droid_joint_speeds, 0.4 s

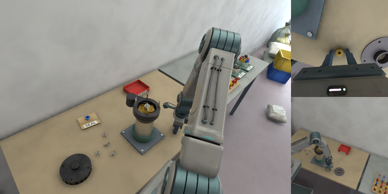R joints 65 51 5 112 -11 18 -76, 280 -404 793, 0 0 -100, 40 -92 0, 38. Torso joints 579. Base. Camera 65 210 1529, 45 -61 -65, -75 -66 10

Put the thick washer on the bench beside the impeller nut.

[0.03, -0.37, 0.05, 0.10, 0.10, 0.27, 0.09, 0.65, 0.000, 0.000, 0.000, 0.000]
